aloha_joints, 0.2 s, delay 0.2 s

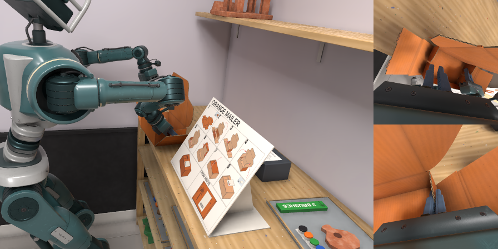R joints 90 10 -119 97 38 -76 116, 538 -31 855, 72 -13 -68, -18 -98 0, 3. L joints 78 50 -69 95 84 -79 48, 544 209 977, 27 -27 -92, 4 -95 30, 10. Torso joints 375. Base. Camera -115 -1083 1408, 51 77 -37, 85 -53 8
[1.354, 0.865, -1.211, 1.655, 1.465, -1.385, 0.837, 0.10, 1.570, 0.179, -2.070, 1.689, 0.664, -1.327, 2.028, 0.02, 0.375, 0.000, 0.000, 0.000]

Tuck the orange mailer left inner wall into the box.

[1.329, 0.776, -1.199, 1.433, 1.397, -1.228, 0.387, 0.09, 1.551, 0.177, -2.084, 1.676, 0.651, -1.314, 2.037, 0.05, 0.374, 0.000, 0.000, 0.000]
